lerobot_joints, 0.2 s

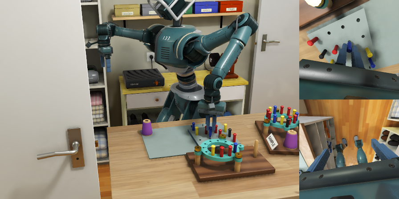R joints 102 27 -87 98 -78 97 -107, 437 -73 240, 0 0 -100, 0 -100 0, 110. L joints 36 129 -81 119 -75 44 28, 151 552 76, 0 1 -100, 66 -75 0, 14. Torso joints 412. Base. Camera 859 1546 673, -36 -86 -36, -92 40 -3
{"right_j1.pos": 102.2, "right_j2.pos": 26.7, "right_j3.pos": -86.9, "right_j4.pos": 98.2, "right_j5.pos": -77.9, "right_j6.pos": 96.8, "right_j7.pos": -107.5, "right_grip.pos": 100, "left_j1.pos": 35.5, "left_j2.pos": 129.1, "left_j3.pos": -81.0, "left_j4.pos": 119.3, "left_j5.pos": -75.0, "left_j6.pos": 44.2, "left_j7.pos": 28.1, "left_grip.pos": 12, "t1.pos": 411.5, "forward.pos": 0.0, "left.pos": 0.0, "turn_left.pos": 0.0}

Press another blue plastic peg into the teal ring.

{"right_j1.pos": 102.2, "right_j2.pos": 26.7, "right_j3.pos": -86.9, "right_j4.pos": 98.1, "right_j5.pos": -77.9, "right_j6.pos": 96.8, "right_j7.pos": -107.5, "right_grip.pos": 100, "left_j1.pos": 36.5, "left_j2.pos": 131.7, "left_j3.pos": -75.1, "left_j4.pos": 116.5, "left_j5.pos": -68.3, "left_j6.pos": 51.8, "left_j7.pos": 26.2, "left_grip.pos": 0, "t1.pos": 411.5, "forward.pos": 0.0, "left.pos": 0.0, "turn_left.pos": 0.0}
